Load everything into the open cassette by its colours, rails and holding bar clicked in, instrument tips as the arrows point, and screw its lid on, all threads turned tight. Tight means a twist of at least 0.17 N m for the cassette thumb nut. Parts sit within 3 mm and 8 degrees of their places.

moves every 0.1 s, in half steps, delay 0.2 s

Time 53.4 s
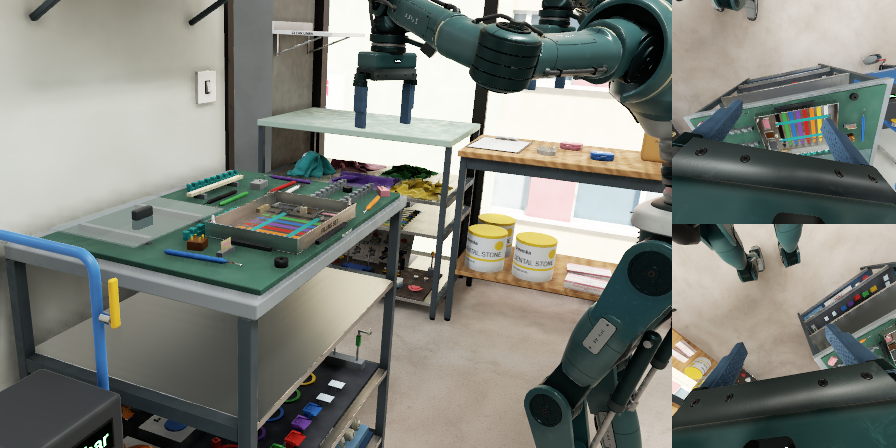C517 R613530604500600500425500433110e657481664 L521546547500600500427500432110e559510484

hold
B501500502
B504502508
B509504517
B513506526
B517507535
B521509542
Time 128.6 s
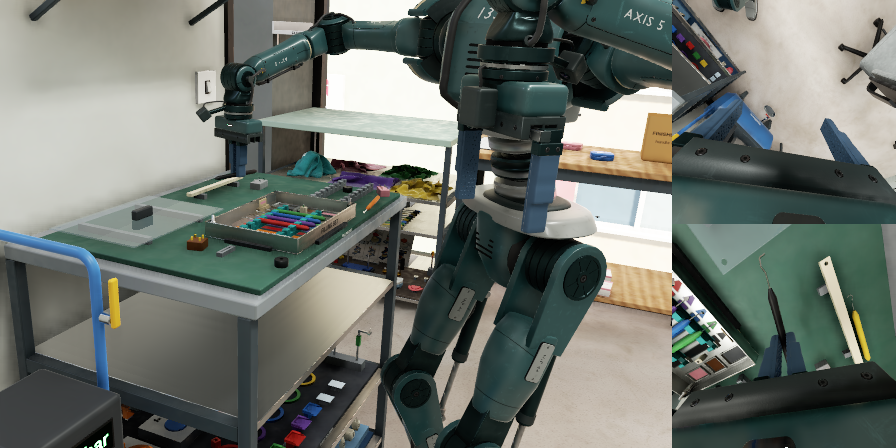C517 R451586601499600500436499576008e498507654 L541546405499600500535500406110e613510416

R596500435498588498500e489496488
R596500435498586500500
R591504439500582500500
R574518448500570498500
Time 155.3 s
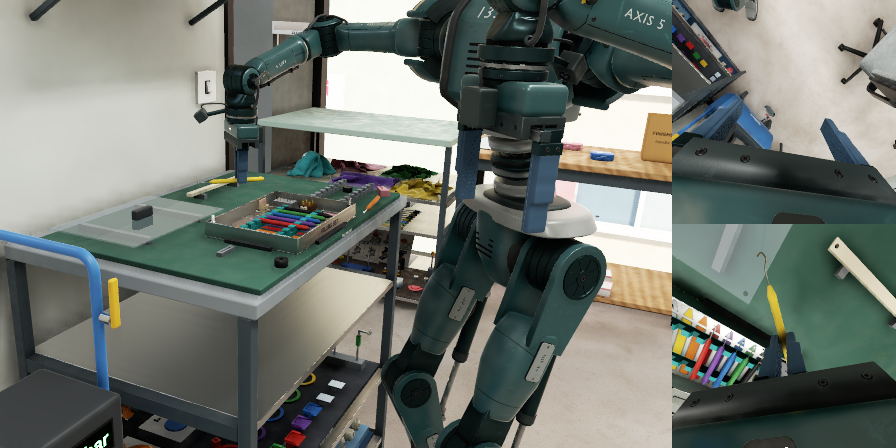C517 R452586585500600500469500595008e490509645 L541546405499600500535500406110e613510416

R553500390500556500500e459502427
R553500390500556500500e459498419
R553498390500554500500e465506416 Le498498500
R550502396500552498500e472514414
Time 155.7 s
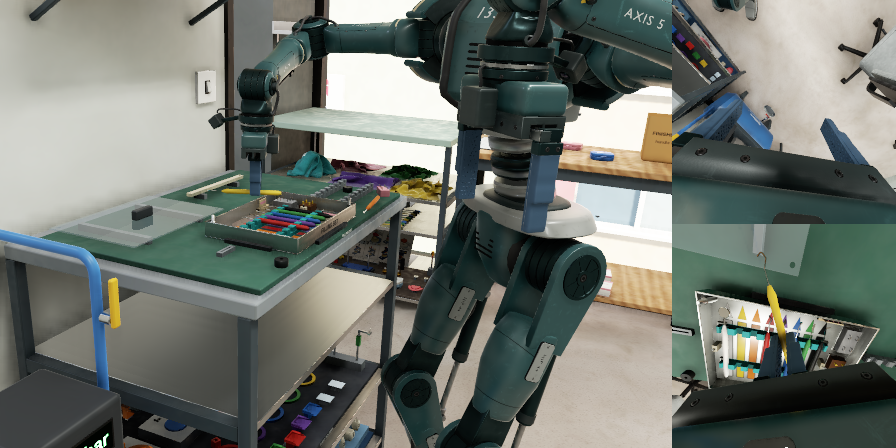C517 R463586561499600500509500600008e482510629 L541546405499600500535500406110e613511416

R539516417498542498500e481516426 Le502494500
R528532444498528500500
R514538470500516500500
R504532491500506500500
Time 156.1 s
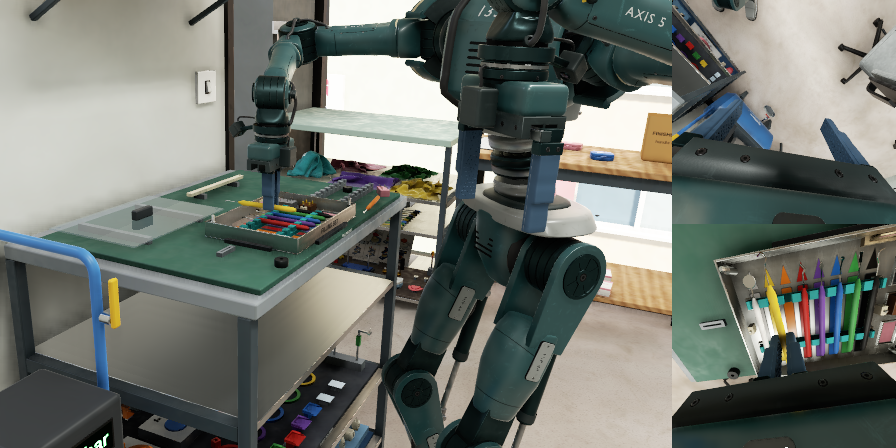C517 R471590543500600501538499592008e477513614 L541546405500600500535500406110e613510416

R500520500
R500508500
hold
hold
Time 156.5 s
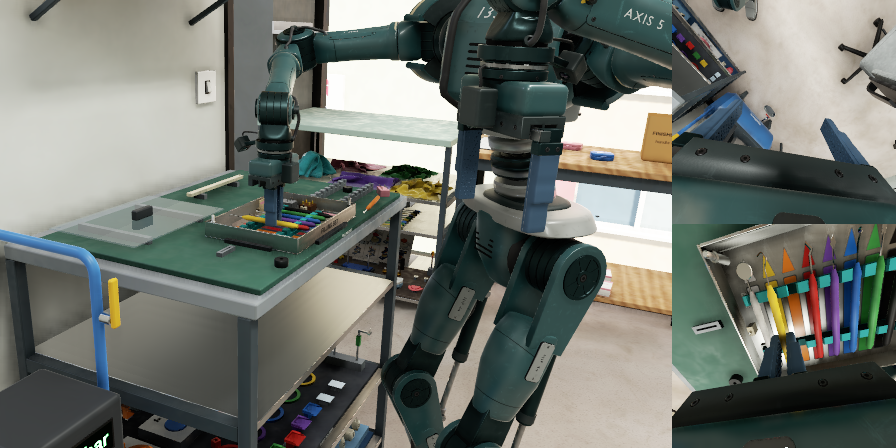C517 R471594542500600501541499591008e477516612 L541545405499600500535500406110e613510416

hold
R500508500
R500516498
R500520498
R500518500
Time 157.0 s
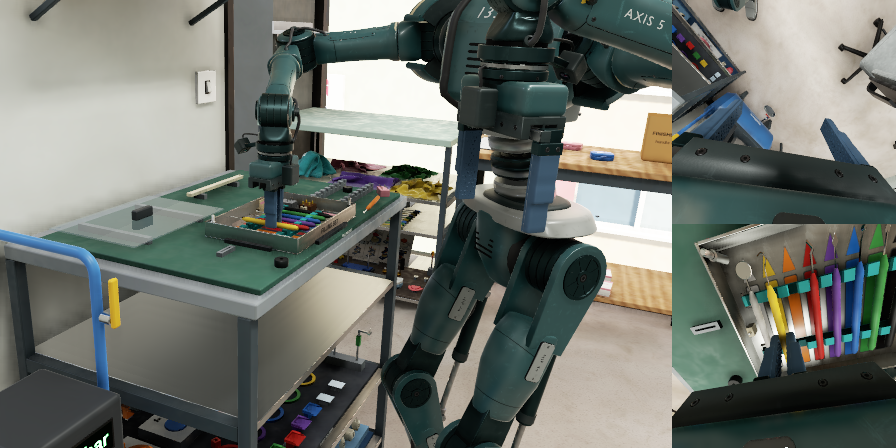C517 R472596541500600501541499591008e477517611 L541546405499600500535500406110e613510416

hold
R500504500
hold
hold
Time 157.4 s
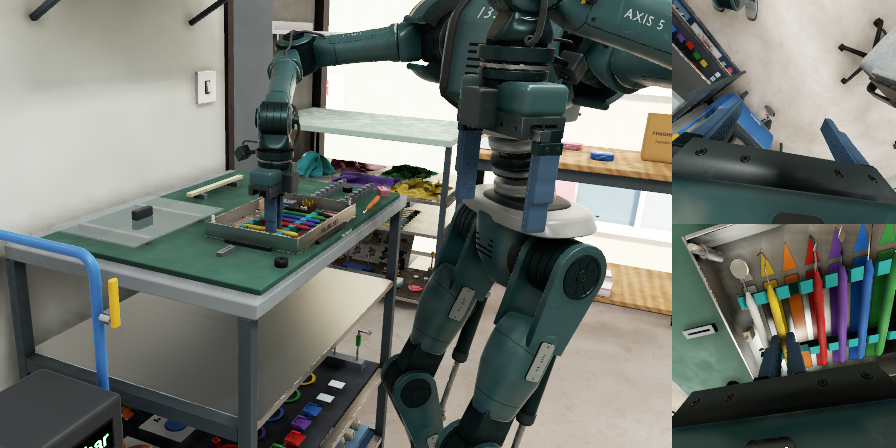C517 R471599542500600501541499591008e477518611 L541546405499600500535500406110e613510416

R500500500498500500510
R500500500498500500506
R500500500500500500500
hold
hold
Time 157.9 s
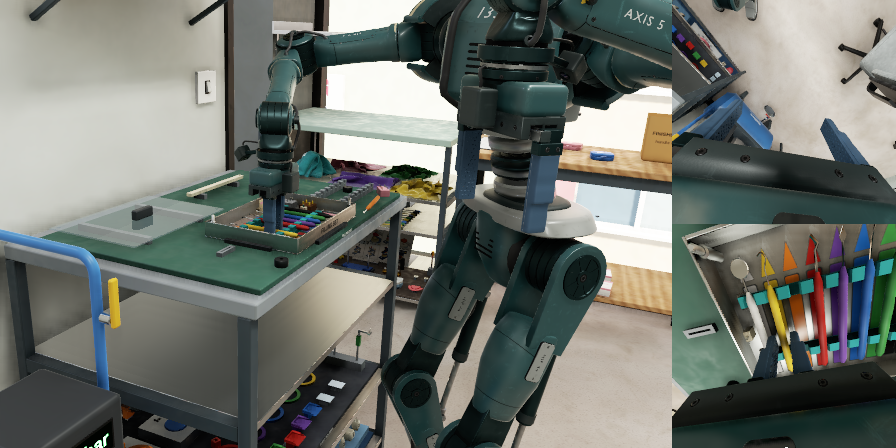C517 R471599541500600500541500591014e477518611 L541546405499600500535500406110e613510416

hold
R500486500
R500470500
R500450500
R500436500
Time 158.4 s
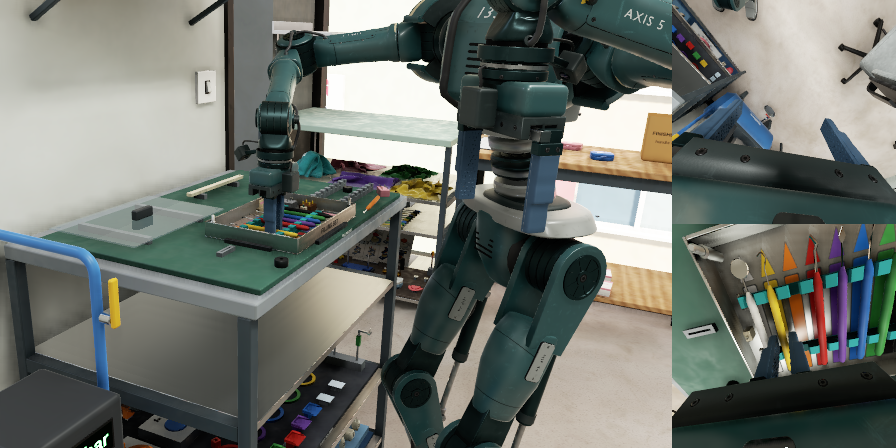C517 R472597541500600500541500591014e477517612 L541546405499600500535500406110e613510416

R500444500
R500462500
R500482502
hold
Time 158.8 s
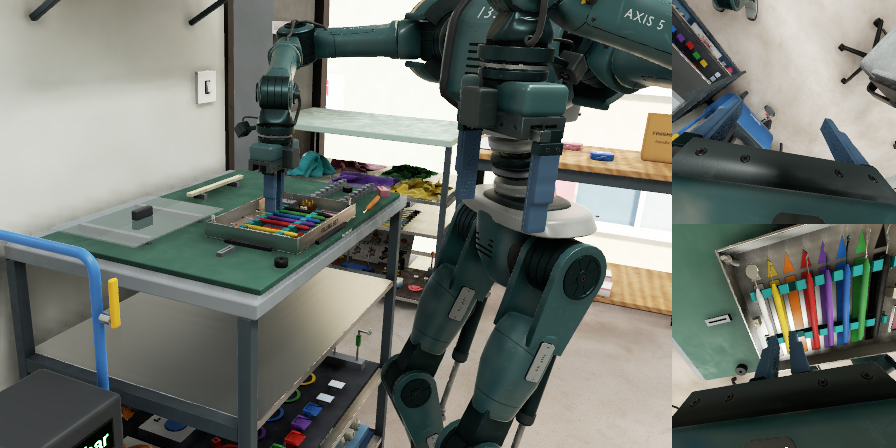C517 R472584541500600500541500591014e477512614 L541546405499600500535500406110e613510416

hold
hold
B501501498
B503505493
B507511487
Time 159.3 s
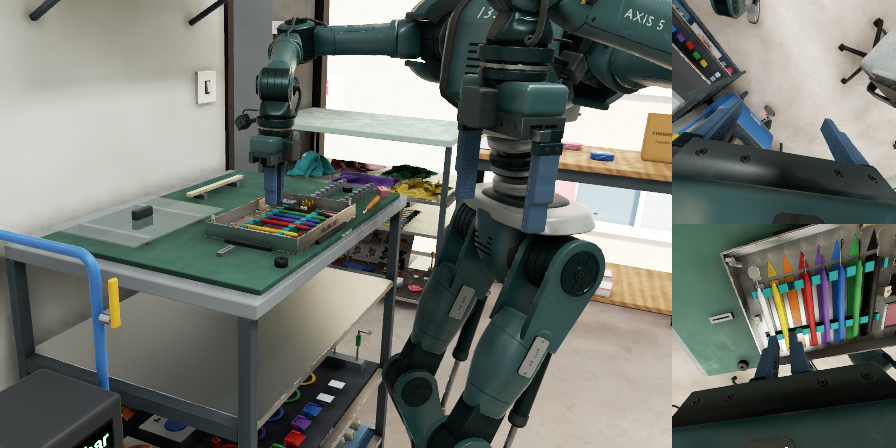C517 R472584542500600500541500591014e477511614 L541546405499600500535500406110e613510416

B511518480
B514523473
B517527467
B520530463
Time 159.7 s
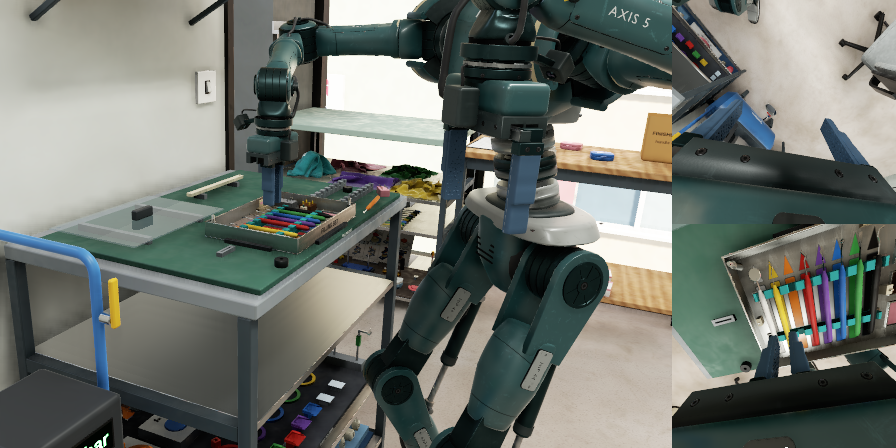C517 R470584541500600500545500589014e479511612 L533545401499600500531500405110e603510407

B522533460
B523534459
B523535458
B522534459
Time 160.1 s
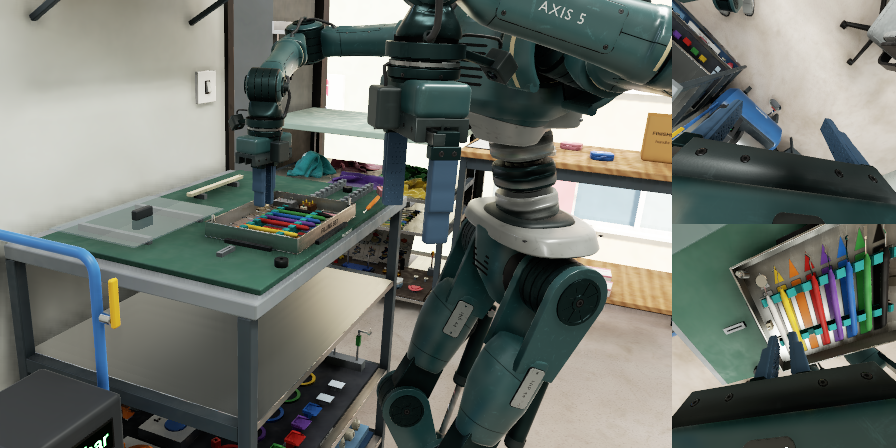C517 R466584538500600500555500584014e483511608 L512546392499600500520500402110e582510389

B521532461
B519529464
B517526468
B514522474
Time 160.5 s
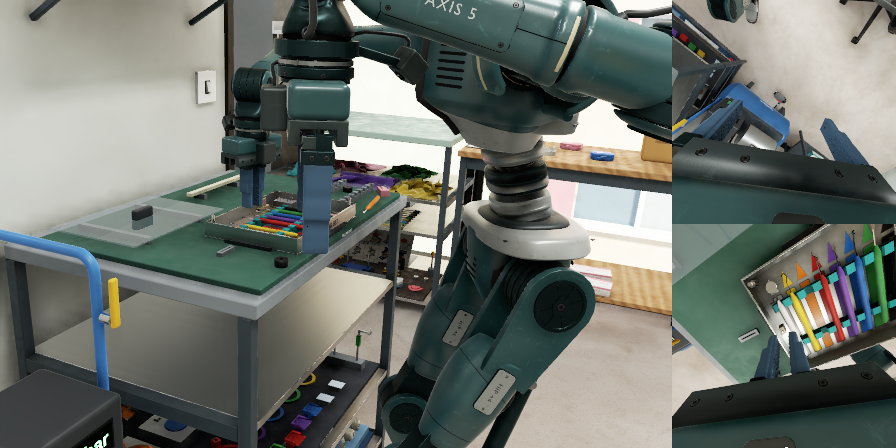C517 R461584536500600500564500576014e486511603 L489546385500600500508500400110e559510374

B511517480
B507511487
B503505494
hold
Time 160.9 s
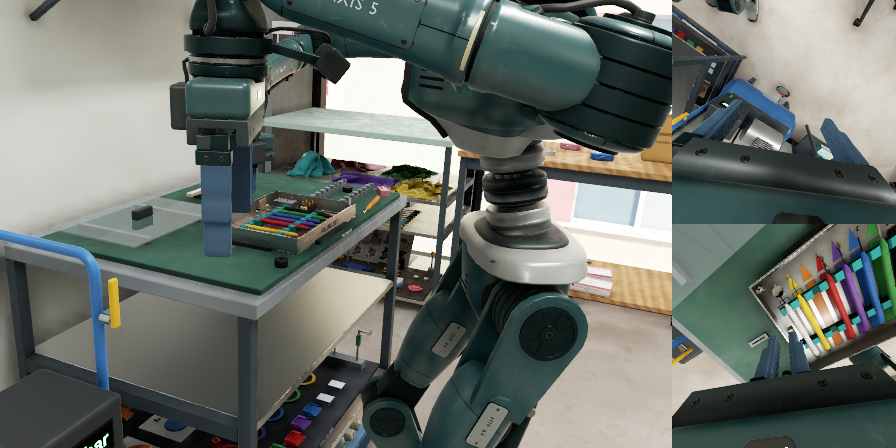C517 R458584534500600500570500572014e488511600 L475546382500600500500500400110e546510367

hold
hold
hold
R509500512500504500503
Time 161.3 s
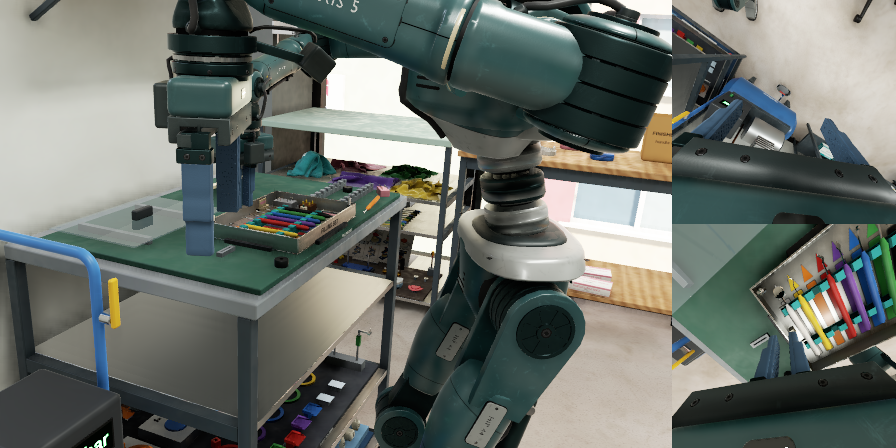C517 R458584535500600500570500571014e488511600 L474545382499600500500500400110e546510367

R521500530500512500500
R537502557500522500500
R553502580500530500500
R562502595500534500500
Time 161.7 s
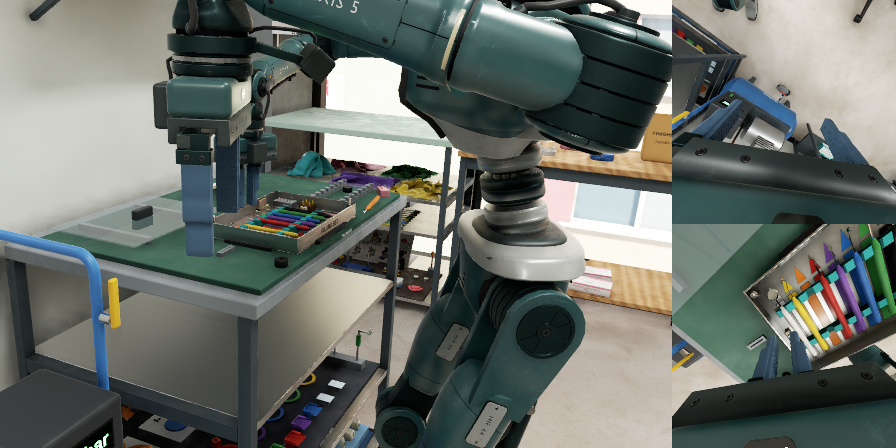C517 R462584541500600500576500565017e493511607 L474546382499600500500500400110e546510367

R568502600500536500500
R568502603500538498500
R568502603500538498500
R568502602502538500500
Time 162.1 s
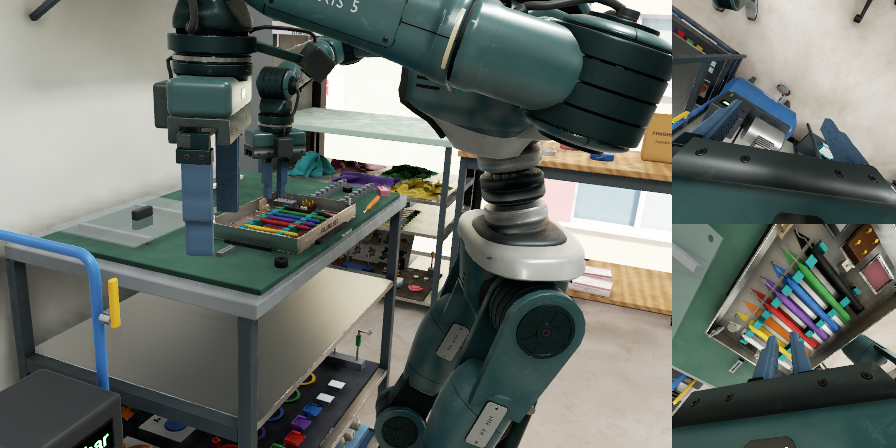C517 R477584562500600500591500542017e513511625 L474546382499600500500500400110e546510367

R568502603502538500500
R568502603500538498500
R568502603500538498500
R574502600502538500500
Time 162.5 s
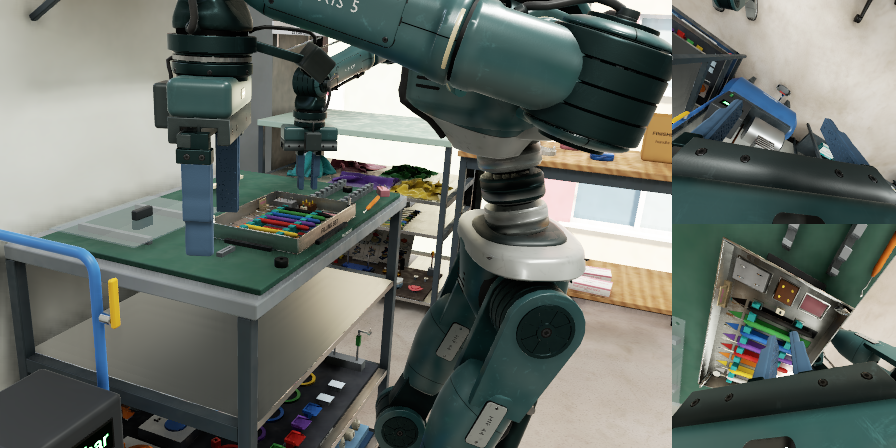C517 R492585583500600499599500515017e542509636 L474546382499600500500500400110e546510367

R580502593502538500500e642488493
R591502578502536498500e645490478 Le502500502
R596504562500534498500e638488465
R583516543500526500500e603484465
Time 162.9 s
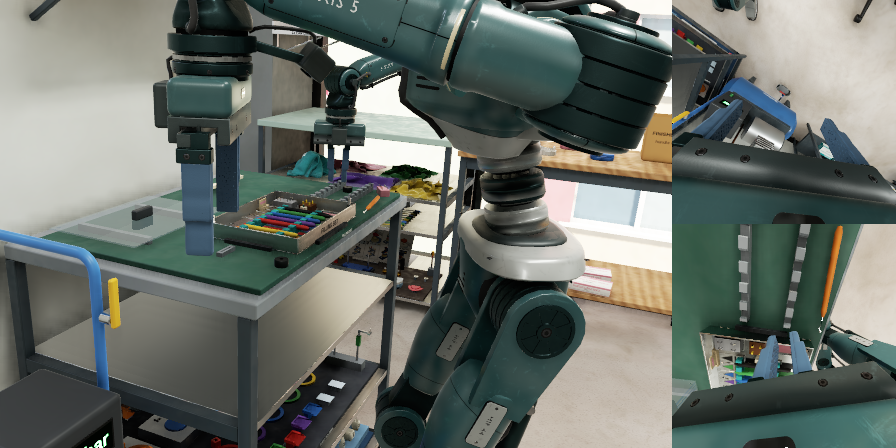C517 R507585601500600500599500490017e573506634 L474546382499600500500500400110e546511367

R562530529502518500500e562488474
R532536515502510498500
R512534506
R502522502
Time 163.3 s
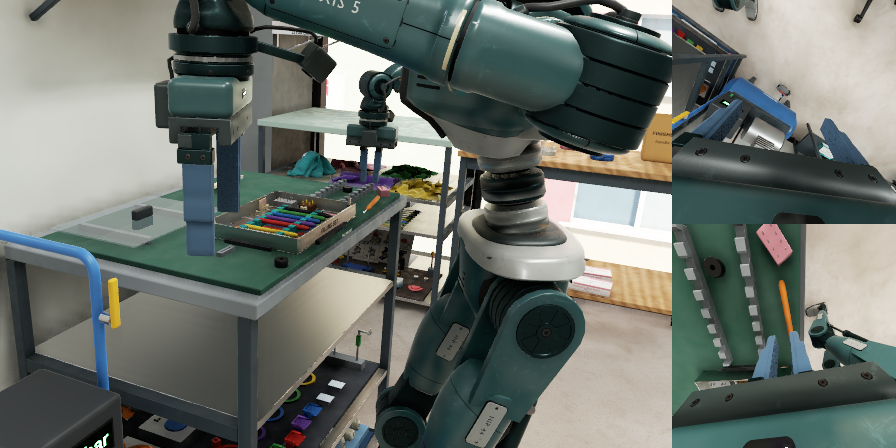C517 R523590609500600500596500472017e588504629 L474546382499600500500500400110e546510367

hold
hold
hold
hold
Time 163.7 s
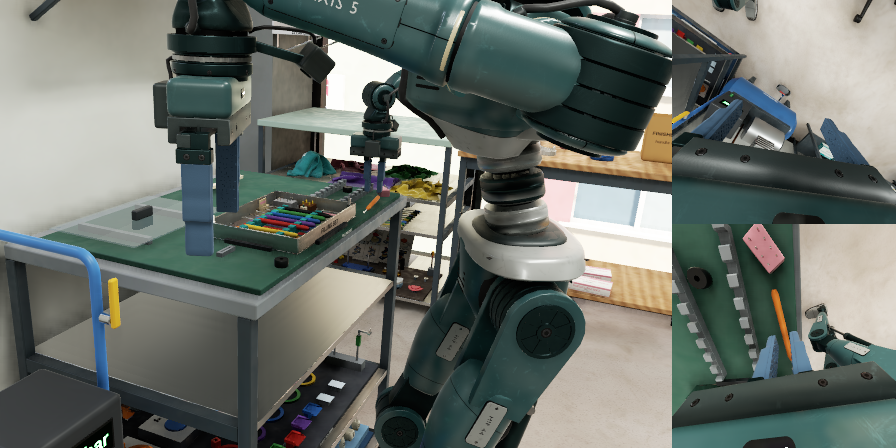C517 R524593609501600500596499472017e587504629 L474546382499600500500500400110e546510367

R500518498500502502500
R500534498
R500538498498500500500
R500530500
R500516500
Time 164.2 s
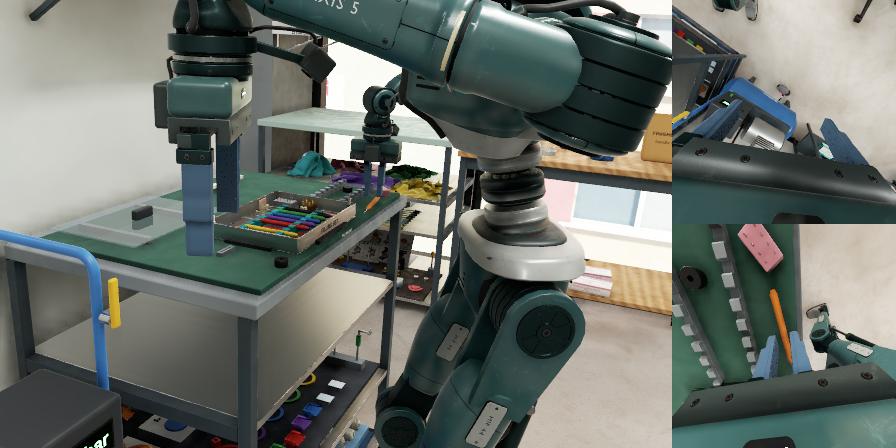C517 R524598609500600500596500471017e583504631 L474546382499600500500500400110e546510367

hold
R500500500
R500500500500500500482
hold
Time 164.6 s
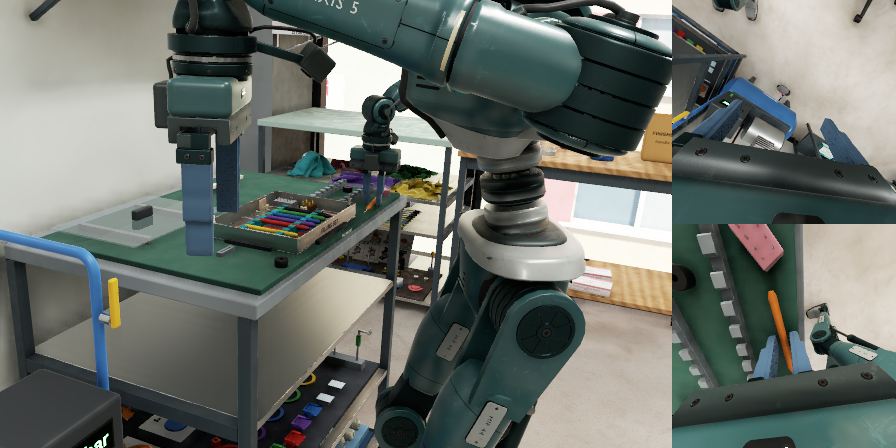C517 R524601609500600499596500471017e582504631 L474546382499600500500500400110e546510367

hold
hold
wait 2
R500484500
R498464500
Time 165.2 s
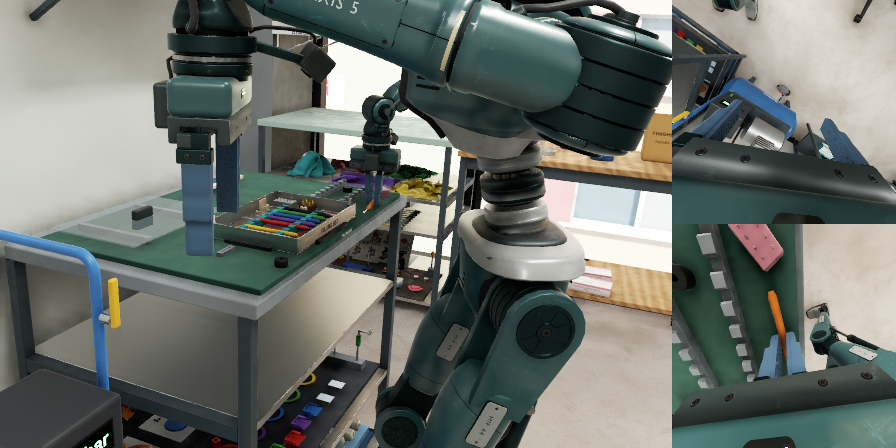C517 R524601609500600499596500471008e582504631 L474546382499600500500500400110e546510367

R498442498500502500500e535500484
R490430494500506500500
R468446485500520500500
R441472474500532500500
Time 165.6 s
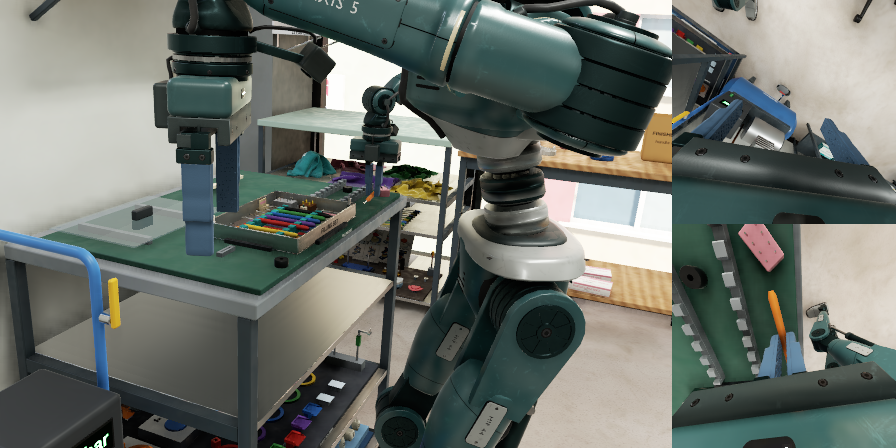C517 R523592609500600499595500470008e588504629 L474546382499600500500500400110e545511367

R420490463500534500500
R412498456500522500500
R431500456500488500500
R454500461500452500500
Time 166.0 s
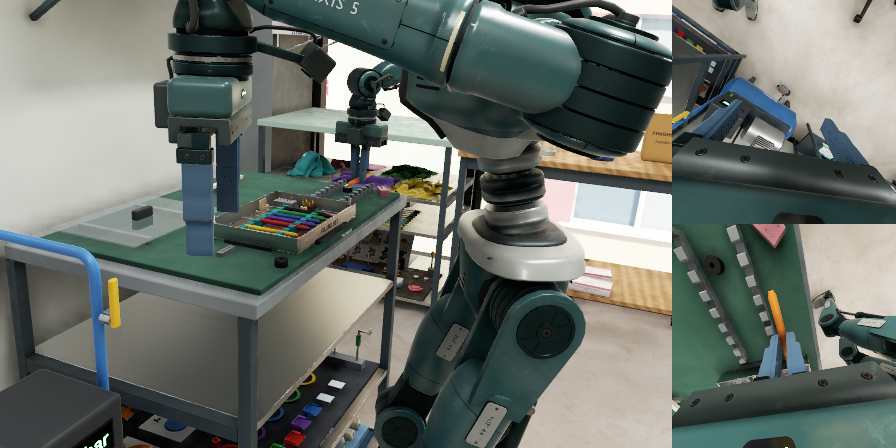C517 R510586603500600499587500451008e570507635 L474546382499600500500500400110e545511367

R471500463498422500500
R475500463498402500500
R477500460500394502500
R476500458500392502500
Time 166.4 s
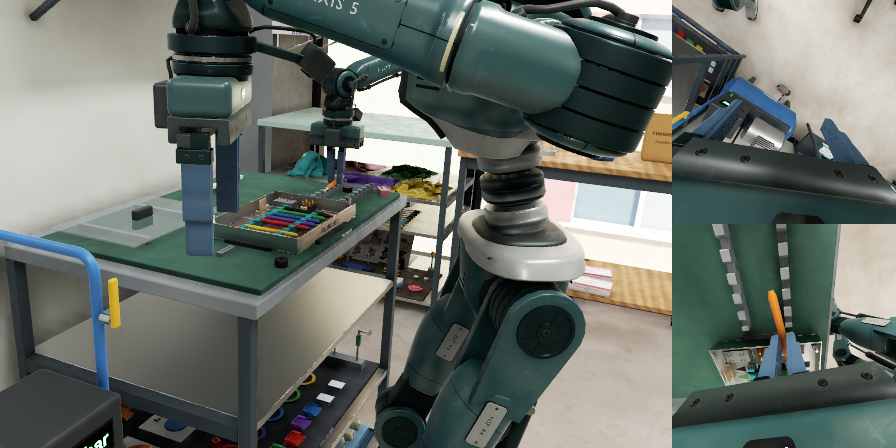C517 R500586595500600499600499491008e556508637 L474546382499600500500500400110e545511367

R478500458500392500500
R477500460500392500500
R477500460500392500500e443500494
R477500460500392500500e442496490
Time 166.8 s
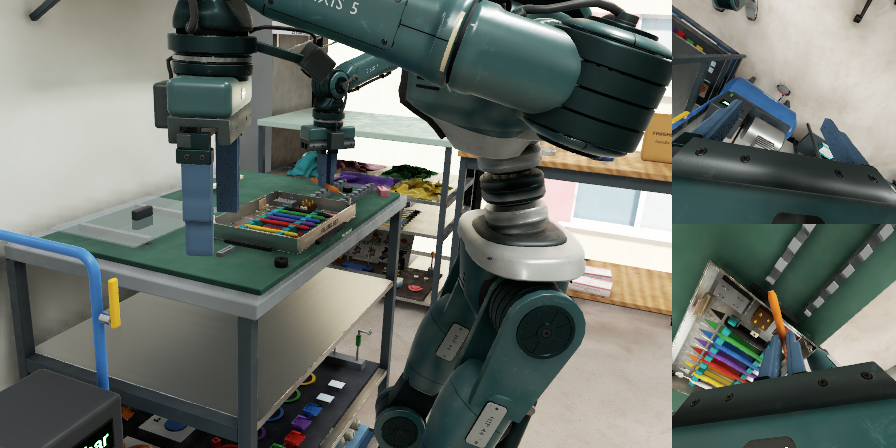C517 R494586585500600500569500573008e544509636 L474546382499600500500500400110e545511367

R477500460500392500500e444498488
R477500460500392500500e448502487
R477500460498392500500e447498483
R477500460498390500500e449498481
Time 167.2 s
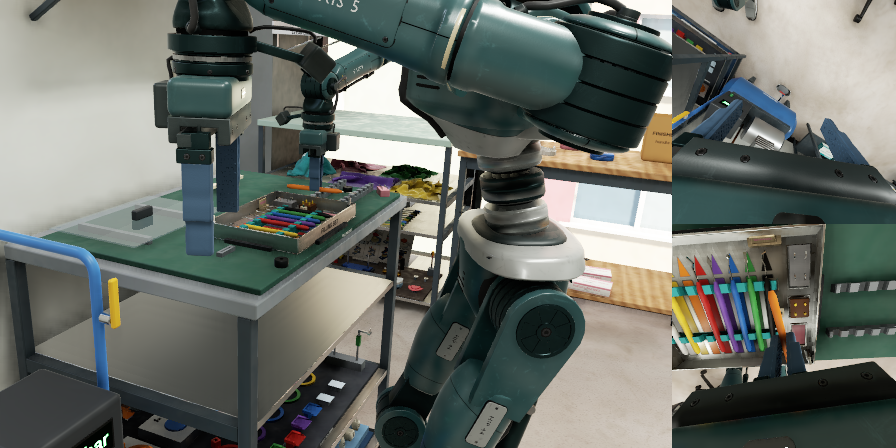C517 R490586577501600500505500600008e531509633 L474546382499600500500500400110e546510367

R477500460500390502500e448496479
R477500460500392502500e448494477
R477498460500392500500
R479500460500392500500
